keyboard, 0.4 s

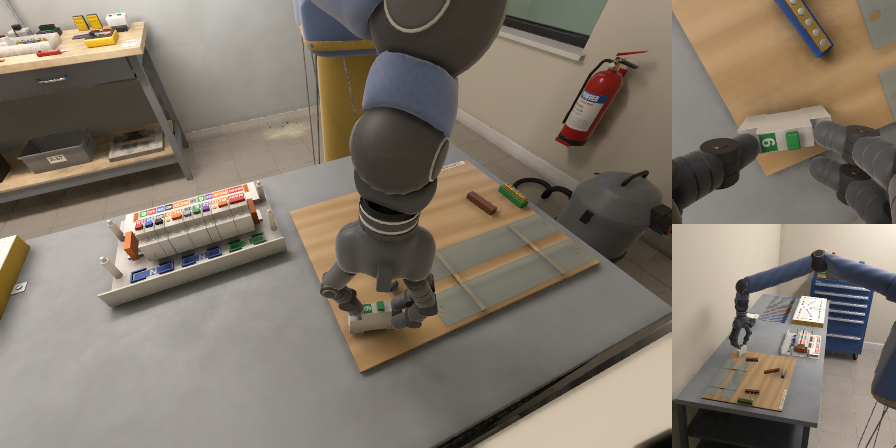R 45 397 217, 0 100 0, 99 0 -12, 40, tips 0 -31 175, 15 32 177, -15 31 177. Base. Camera 1337, -2 71 70, 100 3 0

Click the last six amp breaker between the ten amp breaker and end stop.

> f4 z13
